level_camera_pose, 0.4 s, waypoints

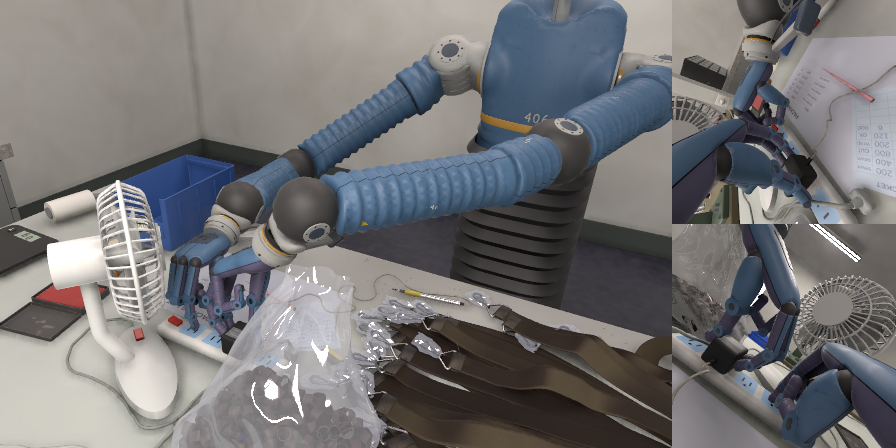R -219 515 649, -10 83 -55, -40 -54 -74, 0, tips 22 47 90, 15 42 142, 6 35 80, -9 31 71. L -134 497 603, -10 96 -25, 86 -4 -51, 44, tips 14 -10 145, 24 -69 143, 6 -68 143, -9 -36 58. Camera 1300, 1 46 89, 100 -2 0
R445629412490583445460446426000t500500500i500500500m500500500r500500500 L466624401490596475586496449044t500500500i500500500m500500500r500500500

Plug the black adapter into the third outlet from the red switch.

R442624413488581443460443428000m500500501 L467618401490596475586496450048t500503500i500497500m500497500
